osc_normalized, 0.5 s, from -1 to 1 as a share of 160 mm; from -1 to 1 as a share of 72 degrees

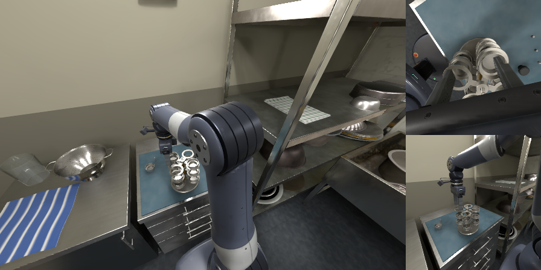R 482 105 211, 0 5 -100, 98 -17 -1, 66. Base. Camera 21 121 671, 73 -30 -61, -38 -93 0

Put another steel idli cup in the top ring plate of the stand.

[0.503, 0.463, -0.323, 0.053, -0.009, 0.000, -0.20, 0.000, 0.000, 0.000]
